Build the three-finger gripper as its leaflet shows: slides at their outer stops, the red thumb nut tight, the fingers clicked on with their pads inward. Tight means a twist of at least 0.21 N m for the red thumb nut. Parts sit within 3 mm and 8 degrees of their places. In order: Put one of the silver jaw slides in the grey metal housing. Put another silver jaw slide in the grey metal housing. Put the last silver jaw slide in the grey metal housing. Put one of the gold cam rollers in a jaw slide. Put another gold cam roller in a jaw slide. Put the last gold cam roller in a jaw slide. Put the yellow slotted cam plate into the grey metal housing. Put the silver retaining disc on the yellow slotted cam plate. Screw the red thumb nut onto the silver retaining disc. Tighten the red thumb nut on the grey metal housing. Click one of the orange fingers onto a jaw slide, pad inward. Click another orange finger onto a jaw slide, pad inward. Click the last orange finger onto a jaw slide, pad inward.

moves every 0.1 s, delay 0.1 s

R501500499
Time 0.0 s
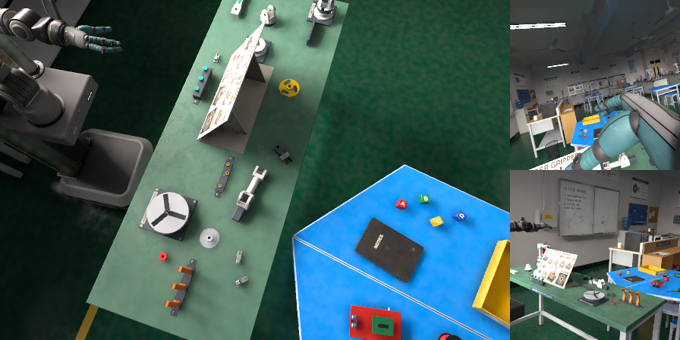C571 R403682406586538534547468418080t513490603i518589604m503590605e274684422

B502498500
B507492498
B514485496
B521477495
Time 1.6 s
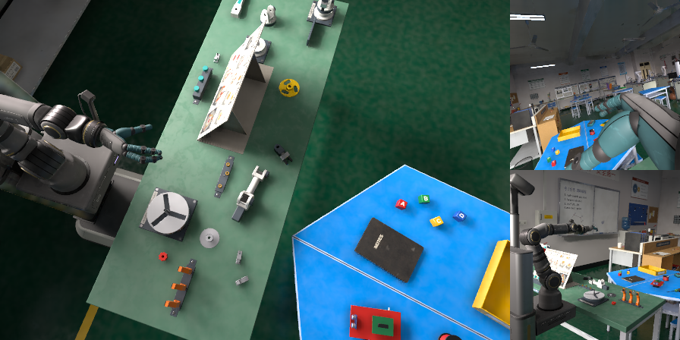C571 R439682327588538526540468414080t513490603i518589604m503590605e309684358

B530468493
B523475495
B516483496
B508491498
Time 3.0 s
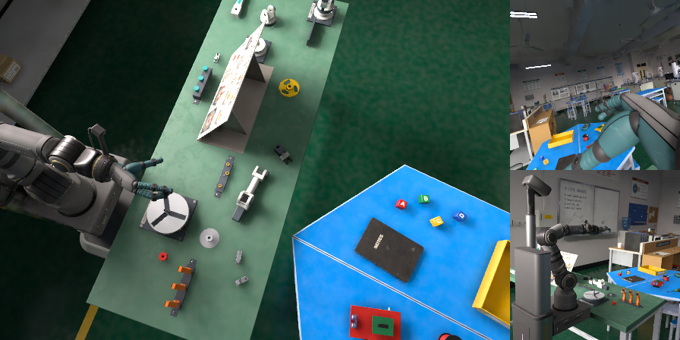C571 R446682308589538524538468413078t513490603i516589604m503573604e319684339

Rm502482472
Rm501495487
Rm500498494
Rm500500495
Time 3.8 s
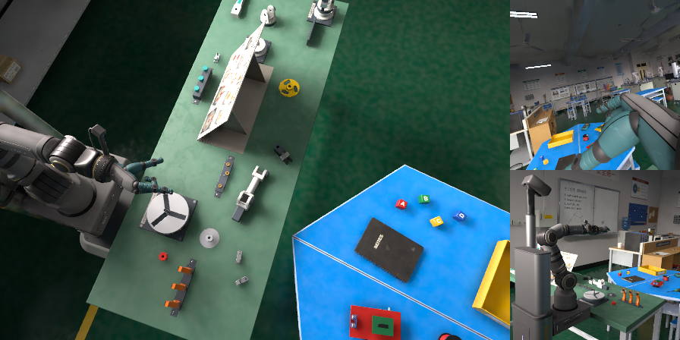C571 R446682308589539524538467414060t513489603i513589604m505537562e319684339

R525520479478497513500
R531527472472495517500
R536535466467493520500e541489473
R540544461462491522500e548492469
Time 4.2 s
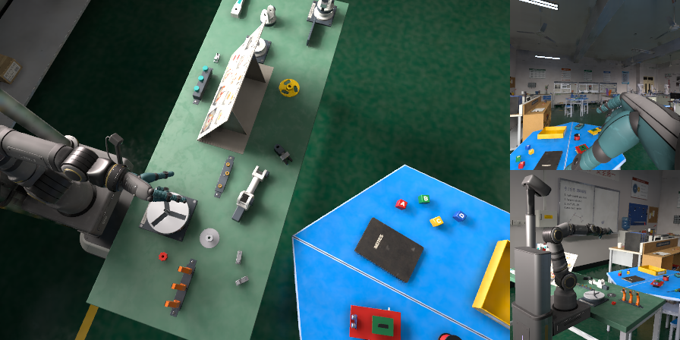C571 R453688302581556516546454424060t513489603i513589604m505537562e327681333

R542553455459489524500e553496466
R542562450456487526500
R540569446455485527500
R536574446455483527500
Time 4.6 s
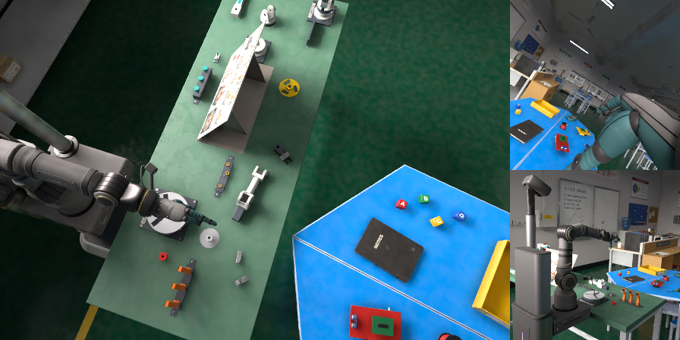C571 R467706286561579492569442457060t513489603i513589604m505537562e345679321

R531578446456481527500e553520460
R526579450458480526500e550525463
R521577454461480524500e545528467
R516572460465481522500e539529471
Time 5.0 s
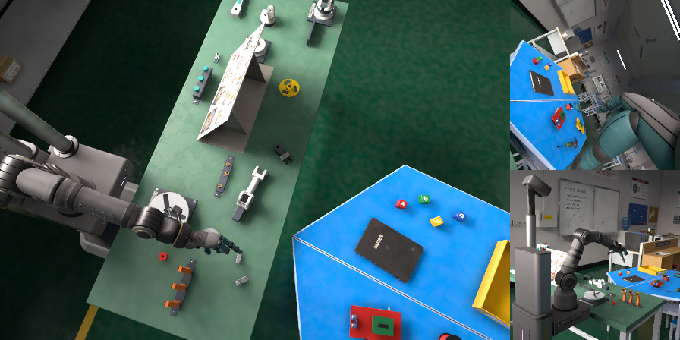C571 R478733267539582459591459503060t513489603i513589604m505537562e364685307

R512564467470482519500e532529475
R508555474475485516500
R505543480481488512500
R503529487488491508500
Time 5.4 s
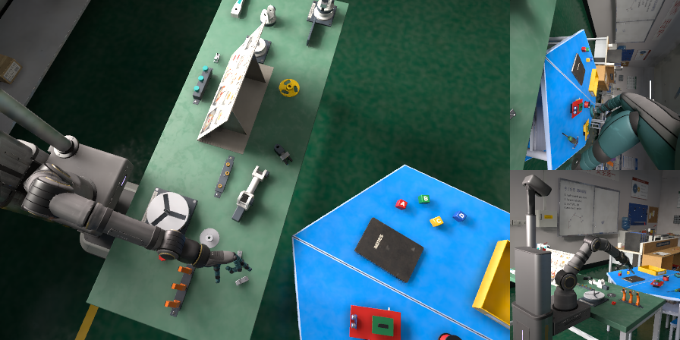C571 R483756254531571437593489534060t513489603i513589604m505537562e376695298

R501515493494495504500
hold
hold
hold
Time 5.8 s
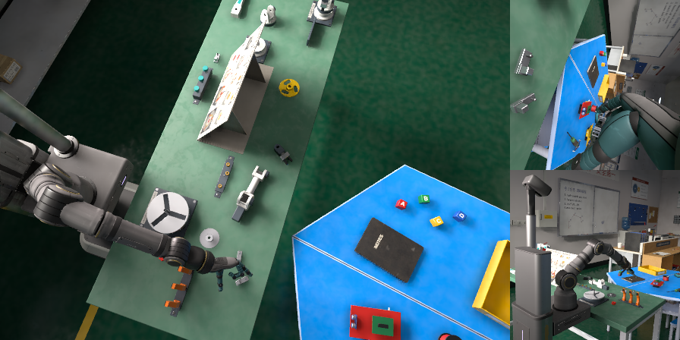C571 R483764250532566432591500542060t513489603i513589604m505537562e379699295

hold
hold
hold
R500499499
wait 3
R500514499507500503500t500503501i500497501
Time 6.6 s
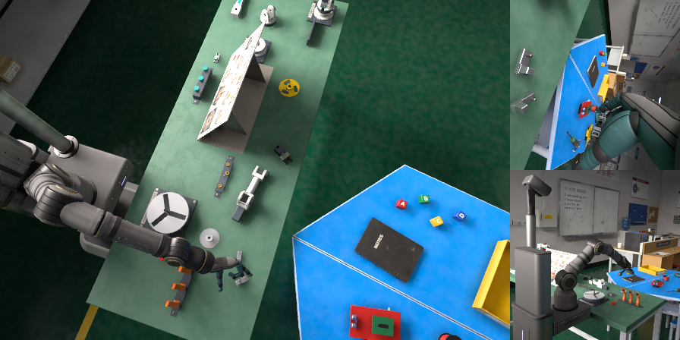C571 R483764250531566432591500542060t513489603i513589604m505537562e378699294

R501529498514500507500t500509501i500492501
R501544496520500509500t500511501i500489501
R501549496521500509500t500512500i500488500
R500545497519500508500t500511500i500488500
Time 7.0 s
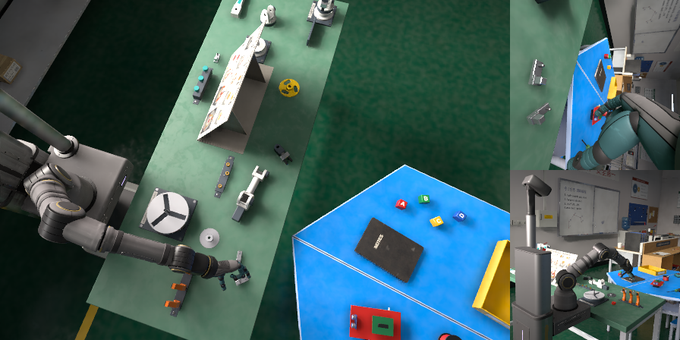C571 R483775250526578443591501542046t513499605i513579605m505537562e378705286

R500536498516500507500t500512500i500487500
R500521498510500504500t500504500i500495500
R500510500t500510500i500491500m500500499
R500502500502500500500t500501500i500498500m500500501
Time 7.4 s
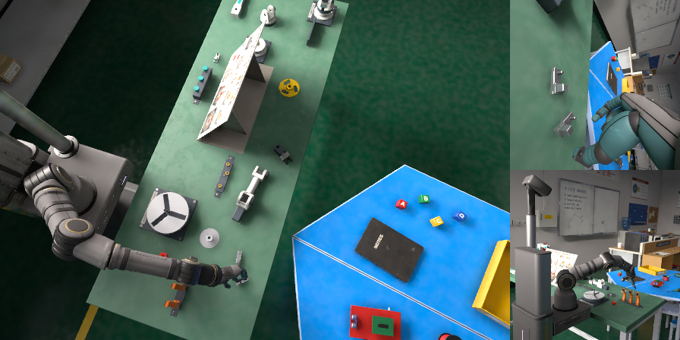C571 R483787250519589458591500542030t513509605i513567605m505537562e380719277

Rt500503500i500496500
Rt500503500i499498500m500500501
hold
Rt500509499i500491499m500500499
R500501500t500501500i500498500
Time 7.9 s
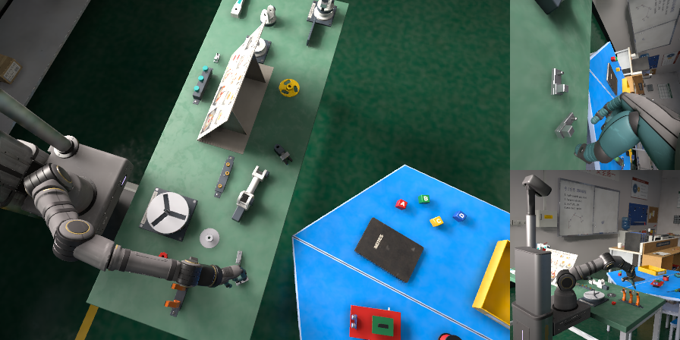C571 R483787250519589459591500541023t513514605i513563605m505537563e380719276

R500508499t500504500i500495500
R501517499t500503500i500496500
R501522499t500504500
R500521499t500504500i500495500
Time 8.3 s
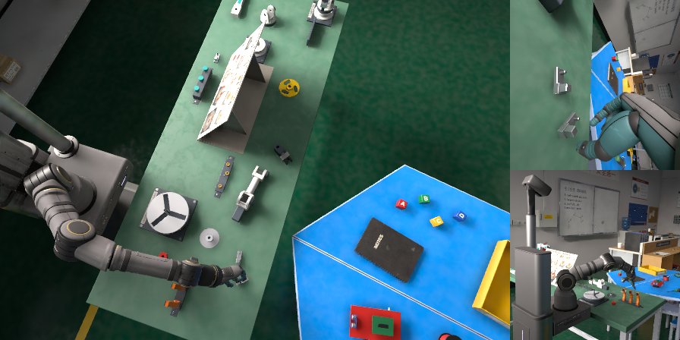C571 R483789250519589459591500541015t513519604i513557605m505537562e380721276

R500516500t500504500i500496500
R500511500t500504500i500496500
R500507500t500504500i501495500
Rt500504500
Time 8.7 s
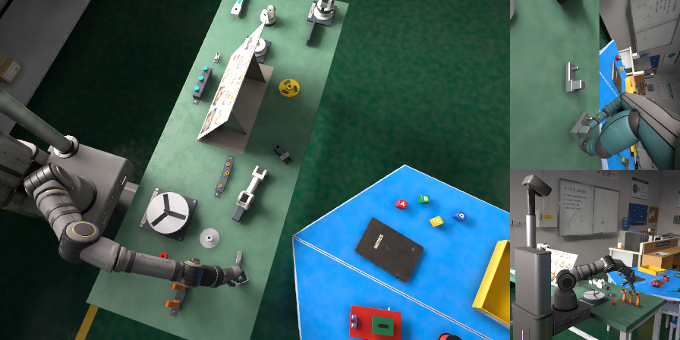C571 R484796250519589459591500541008t513523604i513552605m505537562e382724275

Rt500504500i501496500
Rt499504500i500495500
Rt500501500i500499500
Rt500504498i500496498
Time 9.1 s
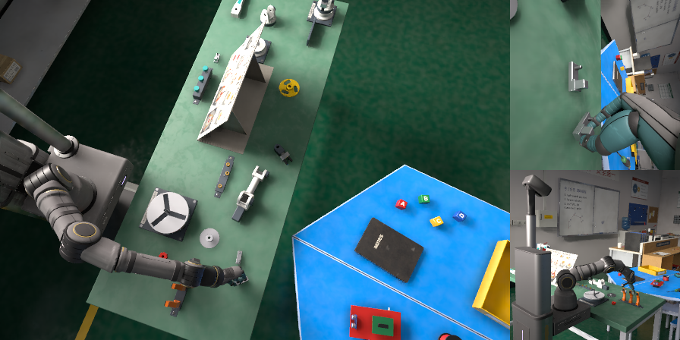C571 R484797249519589459591500541003t513527605i514549606m505537562e382725275

Rt501507498i501494497m500500497
hold
Rt501507498i501493498
R500499500m500500497
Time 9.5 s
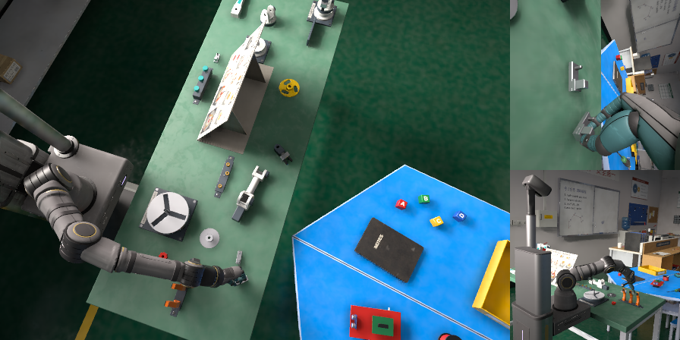C571 R484797249519589459591500541002t513527604i513548605m505537560e382725275

R500497500
R499494501500501500500m500500497
R492488505500507500500
R482482510499514501500
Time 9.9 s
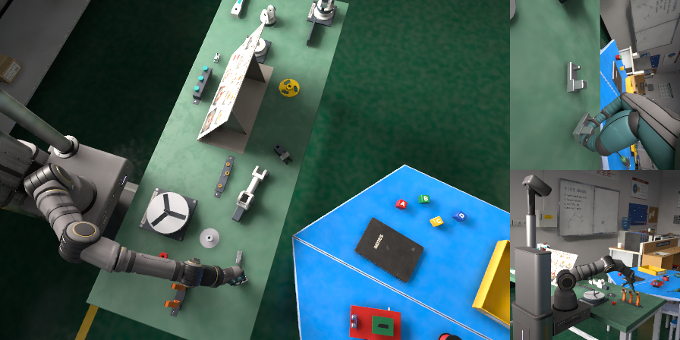C571 R483796250519589459591500541002t513527604i513548605m505537557e382724275

R471477515499520501500m500500498
R462474517500522501500
R456474519500523500500
R454475519500523500500
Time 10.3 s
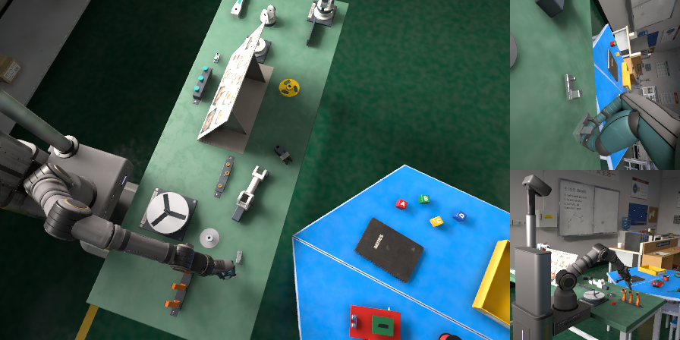C571 R473788255509589455598500520002t513527604i513548605m505537555e381707287

R453476520500524500500
R453476520500524500500
R453477521500523500500
R453478521500523500500
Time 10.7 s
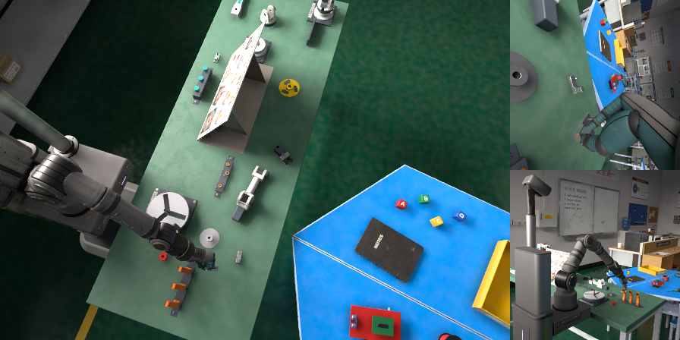C571 R456780262497589454600500493002t513527604i513548605m505537555e378692312

R453479521500523501500
R453480521500523501500e474494557
R453480521500523501500e471496552
R453480521499523501500e468499547
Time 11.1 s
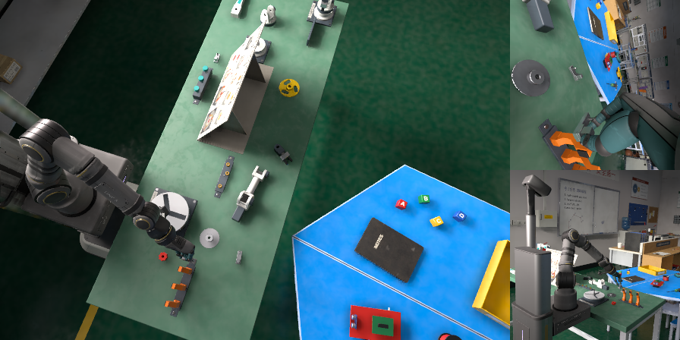C571 R440773269485589457594500466002t513527604i513548605m505537555e370687332

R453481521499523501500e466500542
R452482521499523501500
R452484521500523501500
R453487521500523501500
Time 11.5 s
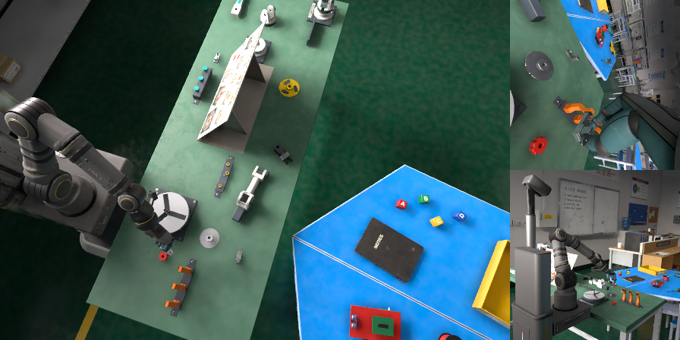C571 R423767277474589463582499442002t513527604i513548605m505537555e358687347

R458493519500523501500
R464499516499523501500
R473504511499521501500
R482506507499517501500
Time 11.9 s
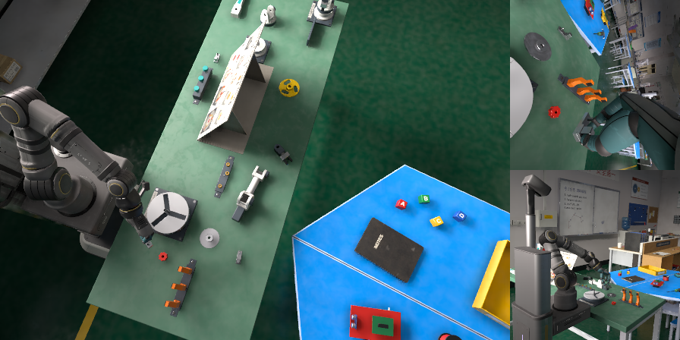C571 R408766284466589471563499422002t513527604i513548605m505537555e349690358

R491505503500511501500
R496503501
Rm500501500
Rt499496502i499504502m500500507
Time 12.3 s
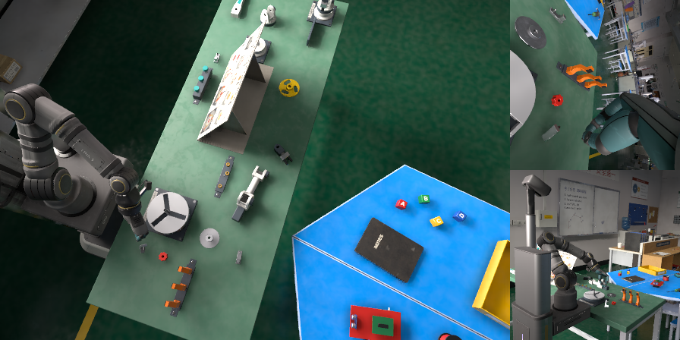C571 R404767286462589476553500415000t514532603i514543604m505537554e349693362

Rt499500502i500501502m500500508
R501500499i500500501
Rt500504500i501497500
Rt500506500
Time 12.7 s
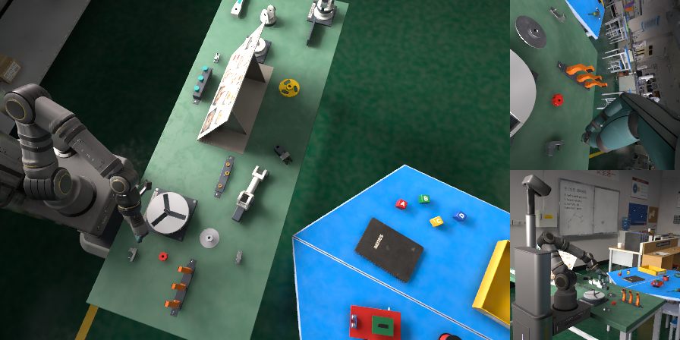C571 R404767286461589476553500415000t513531605i514544605m505537562e349693362

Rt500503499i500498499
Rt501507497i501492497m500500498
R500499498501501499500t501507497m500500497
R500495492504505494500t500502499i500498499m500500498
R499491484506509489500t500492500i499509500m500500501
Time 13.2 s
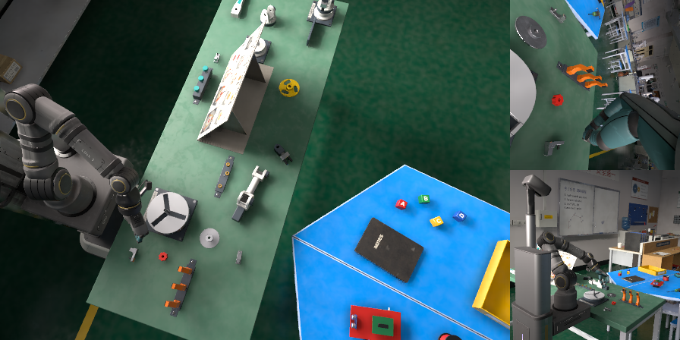C571 R404767286462589476553500415000t513534604i514542605m505537561e350693362

R499486476508511485500t500487501i498517501m500500502
R499483470508512483500t500488500i499514500m500500502
R499481466508512483500i499509500
R499481463507512482500
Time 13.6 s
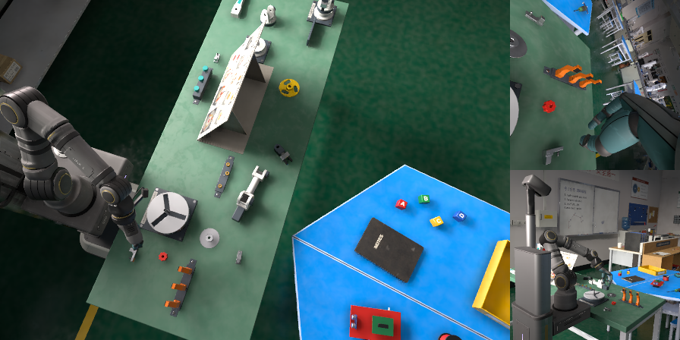C571 R405763279474596488542500409009t513524605i513555606m505537562e349689357

R498484462506513482500
R498489463505513482500
R498496467504513482500
R498502472504512483500
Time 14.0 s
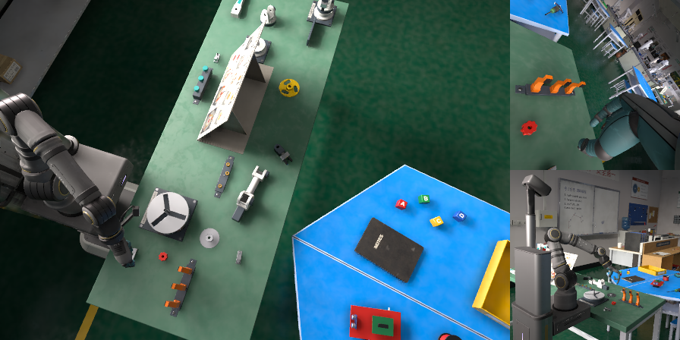C571 R405758267494600498528500404013t513521604i513558605m505537562e350685349

R498506479503511484500
R499507485502509487500
R499505492
R500503496500502496500
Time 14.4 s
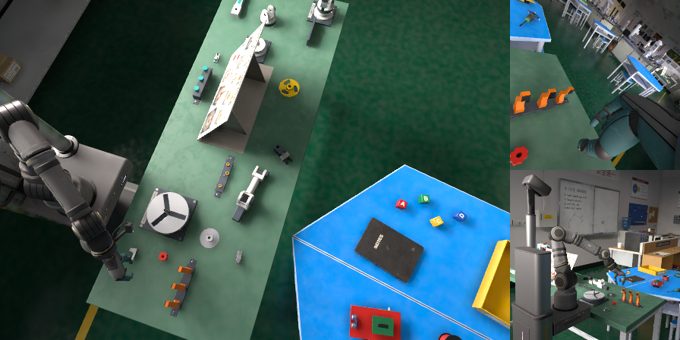C571 R405759259514599502515500401013t513521604i513558605m505537562e350683343

R500501499
hold
hold
hold
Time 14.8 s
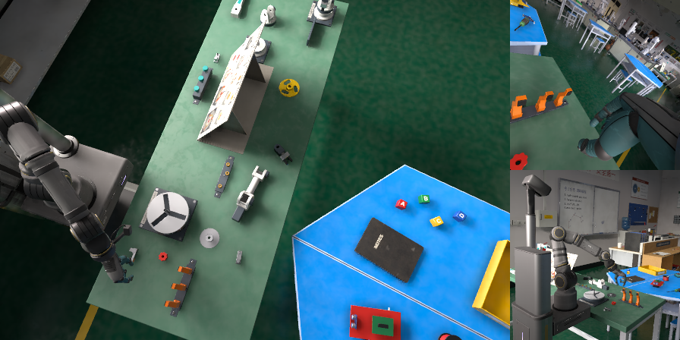C571 R404760258517599502513499401013t513521604i513558605m505537562e350683343

hold
hold
R501501500
hold
hold
R501500499
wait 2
B497503500
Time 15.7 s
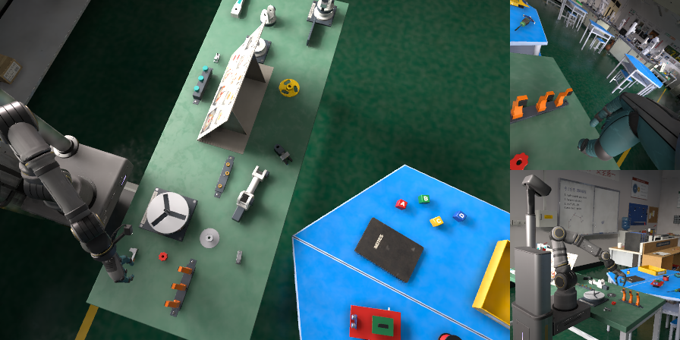C571 R405760258517599502513499401013t513521604i513558605m505537562e350683343

B491512500
B482524501
B474535501
B467543501
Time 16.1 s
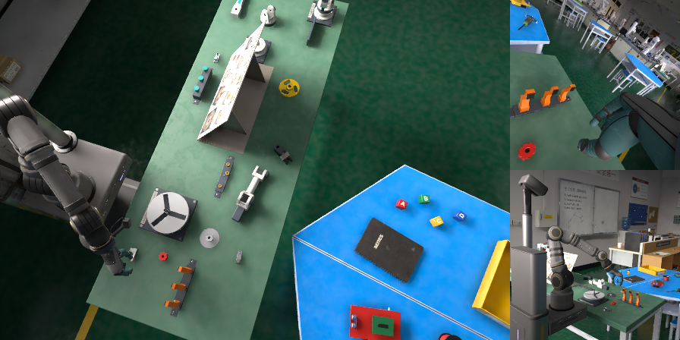C571 R403760266517599502513500401013t513521604i513558605m505537562e349683348

B463548501
B462550501
B463548501
B467543501
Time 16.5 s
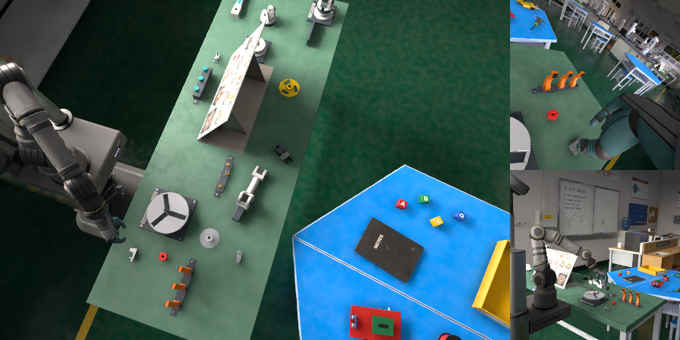C571 R394760290517599502513499401013t513521604i513558605m505537562e341683371

B472535501
B481525501
B490513500
hold
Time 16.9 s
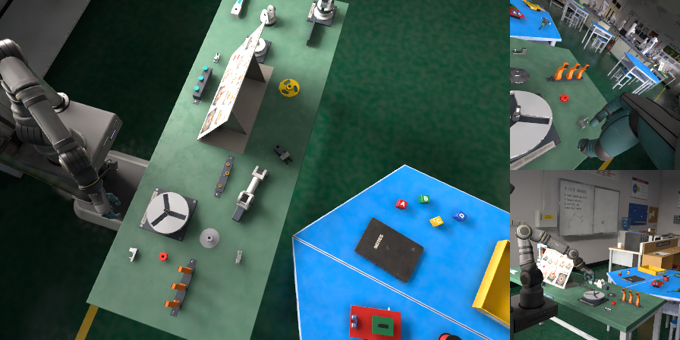C571 R389760306517598501514499401013t513521604i513558605m505537562e334683388

hold
hold
hold
R503507491501504494500
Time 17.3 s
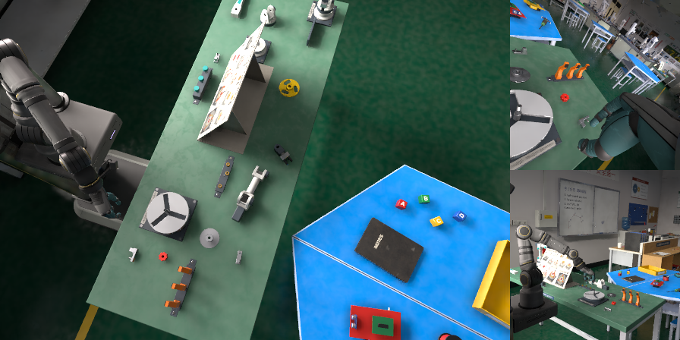C571 R389760306517599502513499401013t513521604i513558605m505537562e334683389

R505514481501508488500
R506522472501511484500
R506524470501511484500
R506526470500510485500
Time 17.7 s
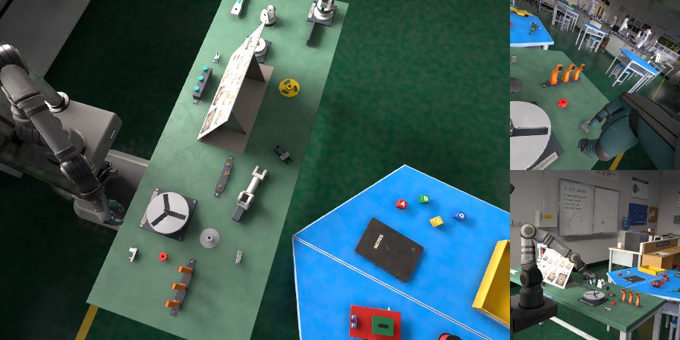C571 R391765299530595501504499400013t513521604i513558605m505537562e336682384

R505526472500509486500
R504526473499508487500
R502527474498508487500e522507466
R499533472498510486500e531513466
